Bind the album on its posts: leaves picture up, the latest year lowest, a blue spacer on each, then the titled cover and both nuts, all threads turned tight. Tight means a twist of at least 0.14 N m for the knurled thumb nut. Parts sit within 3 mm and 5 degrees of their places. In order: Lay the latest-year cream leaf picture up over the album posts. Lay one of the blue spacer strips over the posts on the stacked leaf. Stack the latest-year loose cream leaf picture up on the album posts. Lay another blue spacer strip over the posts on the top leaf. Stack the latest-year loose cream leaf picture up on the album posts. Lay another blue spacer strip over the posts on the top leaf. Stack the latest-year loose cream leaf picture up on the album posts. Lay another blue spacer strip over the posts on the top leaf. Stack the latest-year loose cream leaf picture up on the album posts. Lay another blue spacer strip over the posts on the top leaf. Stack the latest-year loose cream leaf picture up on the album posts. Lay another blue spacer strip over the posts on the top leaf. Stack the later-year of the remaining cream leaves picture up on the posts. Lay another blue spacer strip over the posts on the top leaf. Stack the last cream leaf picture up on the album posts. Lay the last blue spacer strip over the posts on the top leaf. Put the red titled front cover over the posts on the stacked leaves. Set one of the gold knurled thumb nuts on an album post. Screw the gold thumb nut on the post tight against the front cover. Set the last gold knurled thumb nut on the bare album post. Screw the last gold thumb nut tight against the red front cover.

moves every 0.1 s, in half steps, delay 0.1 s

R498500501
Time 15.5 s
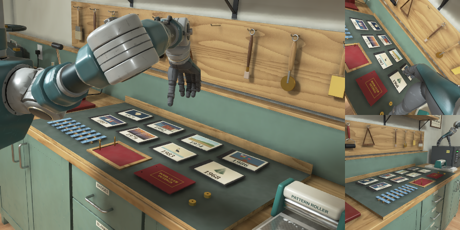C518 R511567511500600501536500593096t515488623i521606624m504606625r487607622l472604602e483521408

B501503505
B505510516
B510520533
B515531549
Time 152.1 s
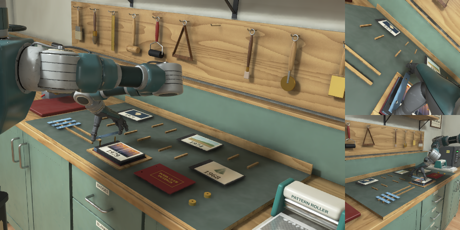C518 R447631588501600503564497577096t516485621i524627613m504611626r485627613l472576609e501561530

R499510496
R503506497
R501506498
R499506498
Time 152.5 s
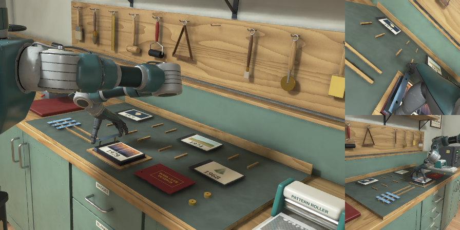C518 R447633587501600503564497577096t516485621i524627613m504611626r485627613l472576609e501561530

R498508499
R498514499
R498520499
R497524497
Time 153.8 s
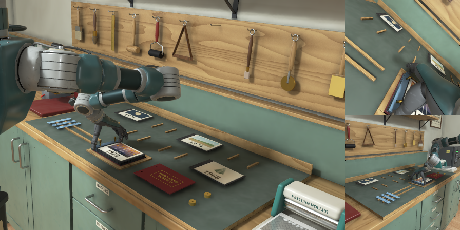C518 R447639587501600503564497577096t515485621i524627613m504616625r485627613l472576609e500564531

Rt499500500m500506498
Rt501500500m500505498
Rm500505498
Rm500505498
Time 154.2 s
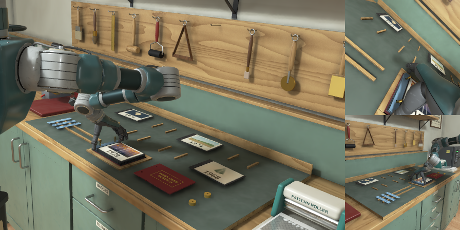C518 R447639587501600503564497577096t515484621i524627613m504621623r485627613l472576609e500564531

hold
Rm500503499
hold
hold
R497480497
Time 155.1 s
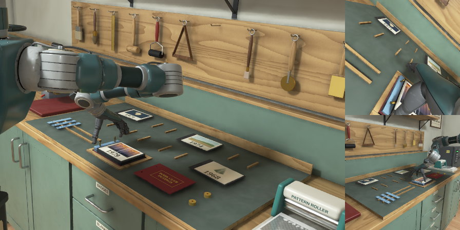C518 R451630588501600504564496577096t516484621i524627613m504627621r485627613l472576609e503558528

R610484529501498502500e548478428
R631498535e545482425
R635500536e536484431
R635502534e528490440
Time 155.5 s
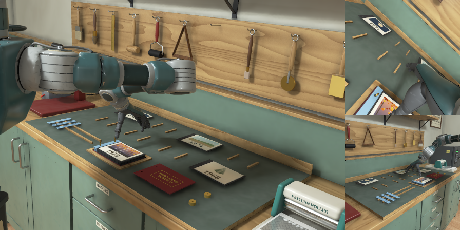C518 R475628594500600503563497577096t516484621i524627613m504627621r485627613l472576609e512554514

R635500534501498502500e521492450
R635502534e515490465
R637500535
R637500535502500499500
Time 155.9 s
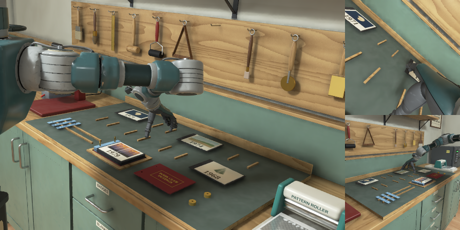C518 R503628601498600503563498578096t516484621i524627613m504627621r485627613l472576609e515552506

R635500534
R630500533
R623500531502500501500
R599510526
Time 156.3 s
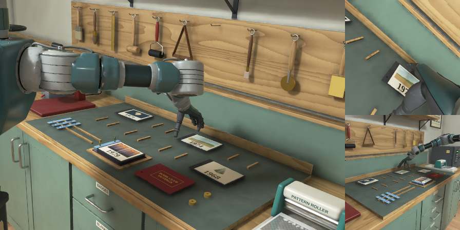C518 R531629608497600504562499578096t516484621i524627613m504627621r485627613l472576609e515553508

R572520519e484510538
R536526510e486512531
R514522504
R499518498
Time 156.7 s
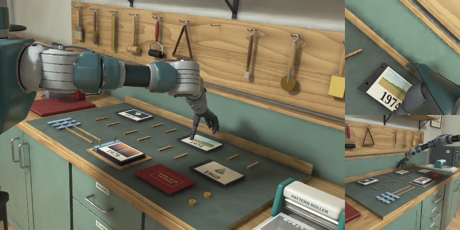C518 R541633611497600505562498578096t516484621i524627613m504627621r485627613l472576609e513556512

R498508499
hold
R496500499
hold
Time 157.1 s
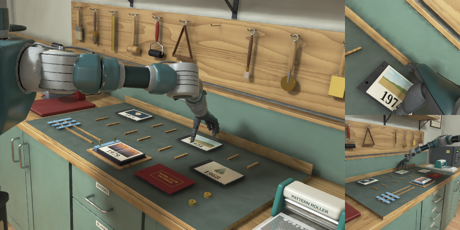C518 R541635611497600505562498578096t516484621i524627613m504627621r485627613l472576609e512556513

R497498497
hold
R497498497
hold
R494498495
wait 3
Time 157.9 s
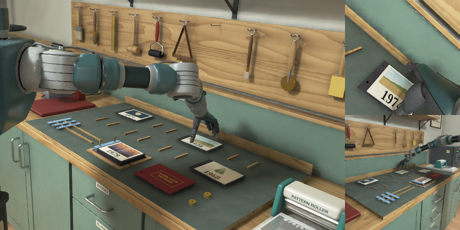C518 R541635611497600505562498578096t516484621i524627613m504627621r485627613l472576609e512556513

Rt500495499
Rt499504502
Rt499504502
hold
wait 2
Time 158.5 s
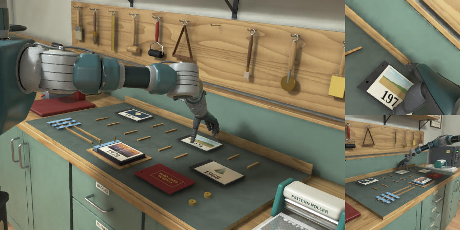C518 R541635611497600505562498578096t515487623i524627613m504627621r485627613l472576609e512556513

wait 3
R493510498
R491520498498500501500
R491526498
R493524498
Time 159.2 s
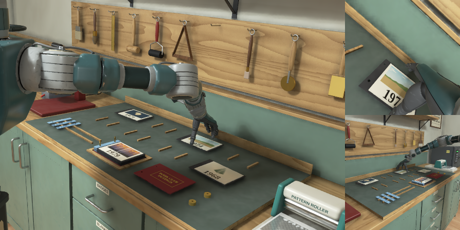C518 R540638611497600504562499578096t515487623i524627613m504627621r485627613l472576609e512557514

R497520497
R497512497
hold
R495500497
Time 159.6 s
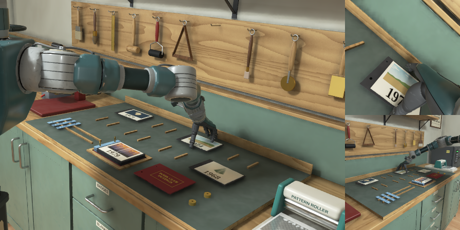C518 R540642611497600504562499578096t515487623i524627613m504627621r485627613l472576609e511559515

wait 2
R498498499m500494502
hold
Rm500494502
R497498497m500494502
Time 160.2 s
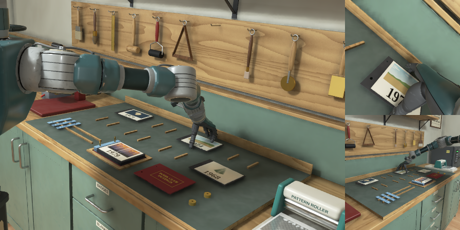C518 R540642611497600504562499578096t515487623i524627613m504622622r485627613l472576609e511559515

Rm500494502
Rm500494502
Rm500494502
Rt501503501m500494502
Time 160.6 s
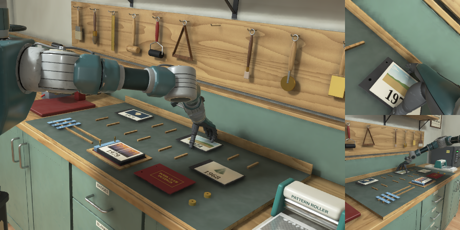C518 R540642611497600504562499578096t515487623i524627613m504616624r485627613l472576609e511559515

Rm500494502
hold
hold
R497504497t499503501
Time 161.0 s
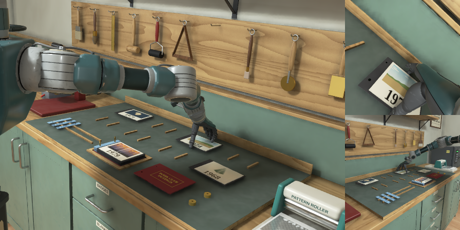C518 R540642611497600504562499578096t516487623i524627613m504614625r485627613l472576609e511559515

R497508497
hold
R497506497t499504501
R497494497m501495501
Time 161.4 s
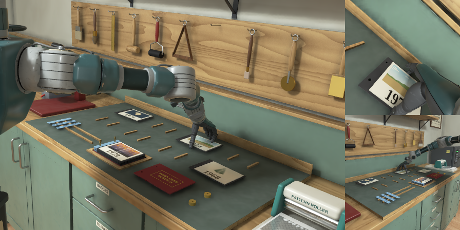C518 R540642611497600505562498578096t515487623i524627613m504614625r485627613l472576609e511560515

R497478497
R494454495t499503501
R488436495500500500500
R481438493t500504501m500496501
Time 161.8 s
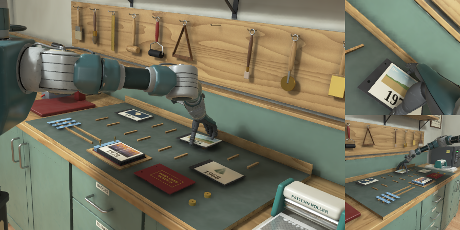C518 R540637611497600504562499578096t515487622i524627613m504613625r485627613l472576609e512558514

R477454492t501504501e507480490
R483474492t502504501e504486493
hold
R497498497
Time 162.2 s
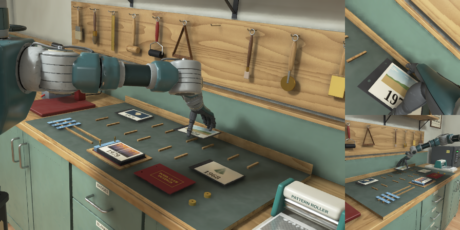C518 R537629610497600504562499578096t516487623i524627613m504613625r485627613l472576609e514553510

hold
hold
hold
R477496486
R452496472
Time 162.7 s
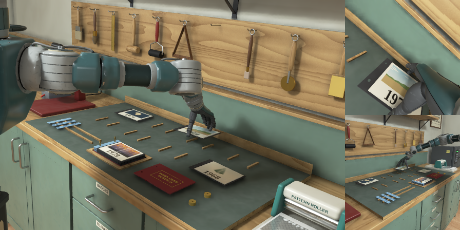C518 R536629609497600504562499578096t517487623i524627613m504613625r485627613l472576609e514553509

R425496455502500501500
R405496444
R389498434
R381496428501502502500
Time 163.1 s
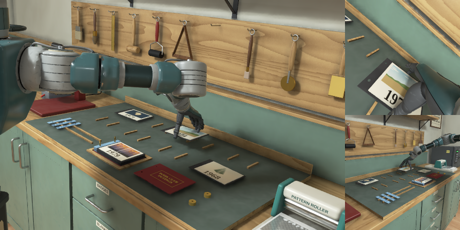C518 R518628599497600505563498578096t517487623i524627613m504613625r485627613l472576609e517552499

R377498427501502504500
R377496427501500504500e507496473
R377498427501500504500e502498487
R379496427501500504500e501498496
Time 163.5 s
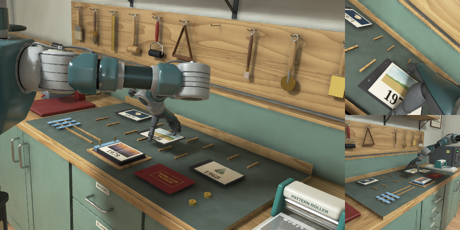C518 R494628585495600507563497577096t517487623i524627613m504613625r485627613l472576609e519552494

R381498428
R389498434501500502500
R409502445501500502500
R430506460501500502500
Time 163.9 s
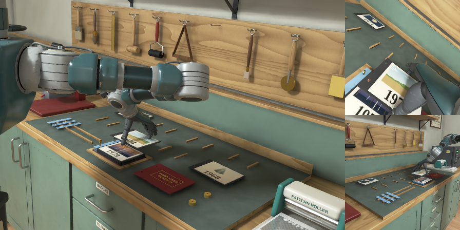C518 R472628572494599508564497577096t517487623i524627613m504613625r485627613l472576609e518554497

R457512473
R475514484
R490512493
R493508496
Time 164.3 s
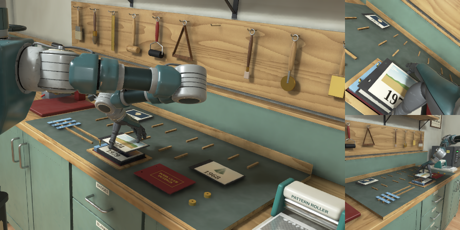C518 R466630569494599508564497577096t517487623i524627613m504613625r485627613l472576609e517556500

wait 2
R499500498
hold
R498500501
R488500508
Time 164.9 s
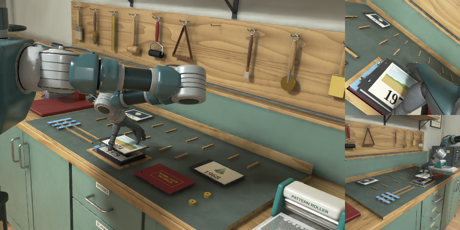C518 R466631569494599508564498577096t517487623i524627613m504613625r485627613l472576609e517556500

R477504515501500502500
R477506515
R484508511
R492508502
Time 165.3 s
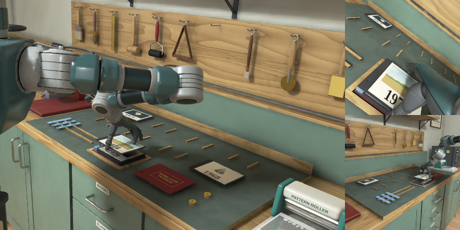C518 R462632572493599508564498577096t517487623i524627613m504613625r485627613l472576609e515558505

R496510499
R499514498
R498518499
R498524499
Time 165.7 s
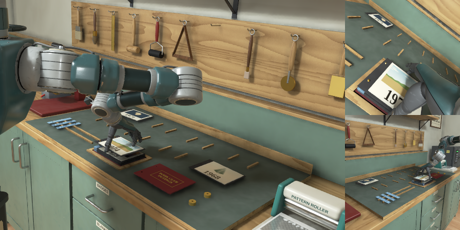C518 R462635572493599508564498577096t517487623i524627613m504613625r485627613l472576609e515559506

R498526499e496502509
Re496500507
R498504499
Rt499504501
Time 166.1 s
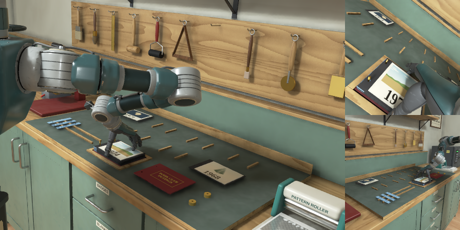C518 R462639572493599508564498577096t517487623i524627613m504614625r485627613l472576609e514559508

Rt498504501
Rt497504501l501499501
Rl501498501
R499500498
R498502501l501499500
hold
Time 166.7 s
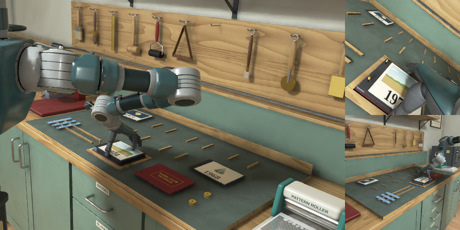C518 R462639572493599508564498577096t515487622i524627613m504614625r485627613l473576610e514560507

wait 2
Rt501504501m500506498l499502499
hold
Rm500506498l498502499
Rm500506498l498500500
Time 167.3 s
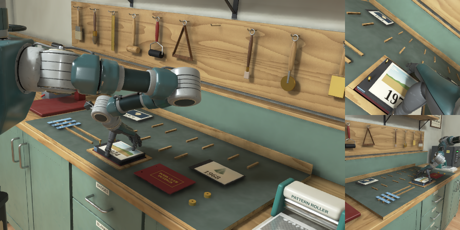C518 R462639572493599508564498577096t516488623i524627613m504619623r485627613l472577609e514560508

Rm500504499l499499501
Rm500503499l500498501
hold
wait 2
R499484496m500501500l501500500
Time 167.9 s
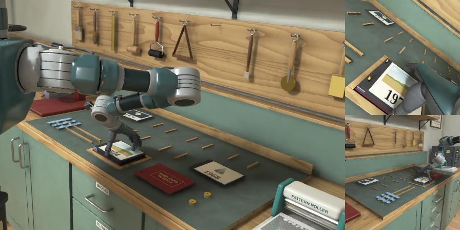C518 R462639572493599508564498577096t516488622i524627613m504624622r485627613l472577609e514560508

R495464497l502500499
R484446509m500501500
R466442526499500498500l499500500
R439460555497500497500m500501499
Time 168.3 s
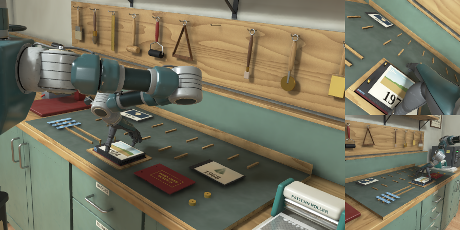C518 R461633572493599508564498577096t516491623i524627613m504625622r485627613l474576609e515558507

R414484579e441506613
R399500591497500497500e418510628
R396500593499500496500e409512618
R395500591499500496500e403514605
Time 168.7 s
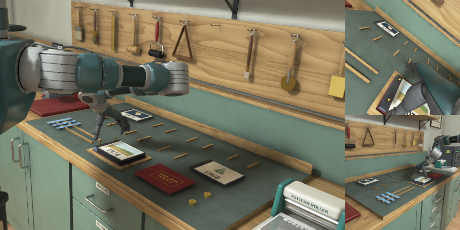C518 R444628590495600506564499577096t516491623i524627613m504626621r485627613l472576609e499559534

R397500592499500496500e399514591
R398500594499500496500e391510584
R398500594499502496500e386512573
R396498593499500496500e379508564
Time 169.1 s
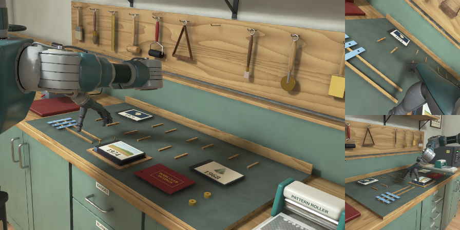C518 R423629609497600504564499577096t516491623i524627613m504626621r485627613l472576609e477561551

R397500592499500496500e374508553
R401498591499500496500e367504545
R408502585501500496500
R426508567501500498500
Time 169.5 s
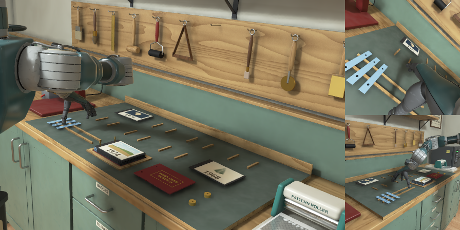C518 R403629628500600501564499577096t516491623i524627613m504626621r485627613l472576609e450563561

R447520547501500498500
R474524526
R489524512
R499516502
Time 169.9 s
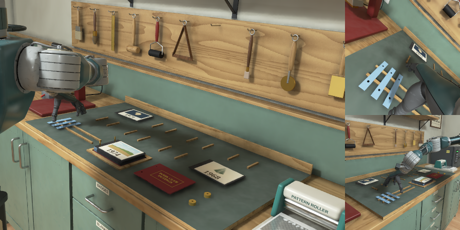C518 R393632636501600501564499577096t516491623i524627613m504626621r485627613l472576609e438565562

R499510498
hold
hold
R499500498
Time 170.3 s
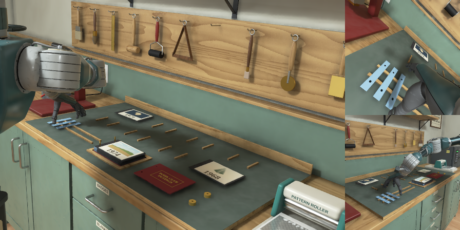C518 R393635637501600502564498576096t516491623i524627613m504626621r485627613l472576609e437567561

hold
Rt499498500
hold
Rt499497500
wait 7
R500512500
R500524500500502500500e486530494
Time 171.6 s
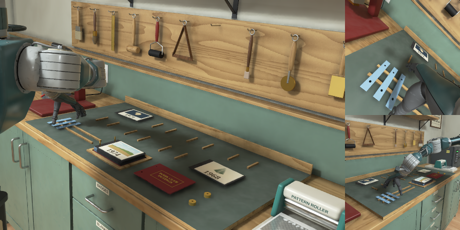C518 R393635637501600502564498576096t515488623i524627613m504626621r485627613l472576609e437567561

R498530501e485538490
R498526499e487532491
R498520499e490522493
R499516498e490518495
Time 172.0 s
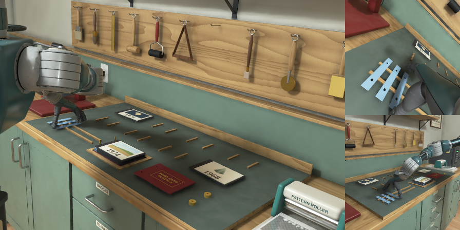C518 R393641637501600501565498576096t515488623i524627613m504626621r485627613l472576609e435572560

Re493512496
hold
Rt500501500
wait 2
Rt500501500
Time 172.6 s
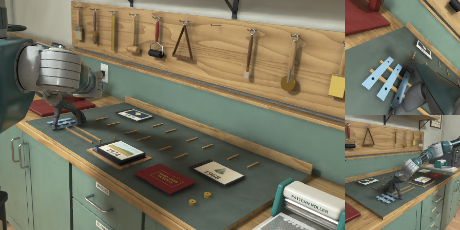C518 R393642637501600501565498576096t515488623i524627613m504626621r485627613l472576609e434575559

Rt500502501
Rt500502501
hold
Rt500499500
Rt500497499
Rt499495498
Rt499492497m500494502
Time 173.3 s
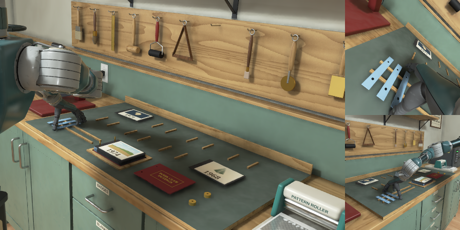C518 R393642637501600501565498576096t515488623i524627613m504626621r485627613l472576609e434575559

Rt500497499
Rt500502501m500494502
Rm500494502
Rt500504501m500494502
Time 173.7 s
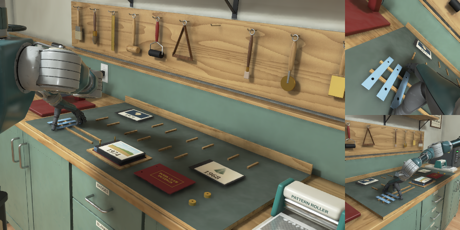C518 R393642637501600501565498576096t515484622i524627613m504620623r485627613l472576609e434575559

Rm500494502
Rm500494502
Rt501506502m500494502
Rt502508502
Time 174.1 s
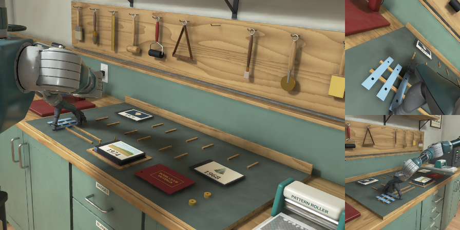C518 R393642637501600501565498576096t515486622i524627613m504614625r485627613l472576609e434575559

hold
Rt500506502
Rt498505501m500494501
Rt497505501
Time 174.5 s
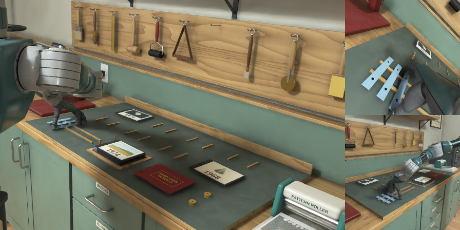C518 R393642637501600501565498576096t517489623i524627613m504615625r485627613l472576609e434575559

R499500496
R499504496
R501506498
hold
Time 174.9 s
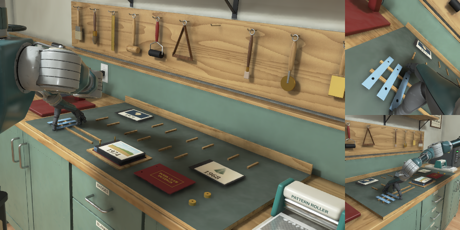C518 R393643637501600502565498576096t515488623i524627613m504614625r485627613l472576609e434575559

R499496498t501505501
R499482498t502505501
R501464496
R503444495
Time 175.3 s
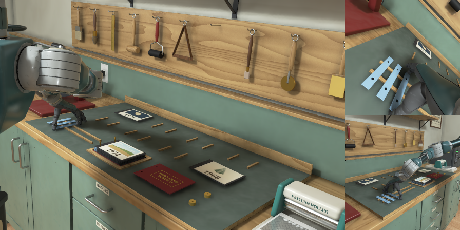C518 R394641637501600501565498576096t516488622i524627613m504614625r485627613l472576609e436574559

R507442490t499505501
R514450483t498505501
R514468483
hold
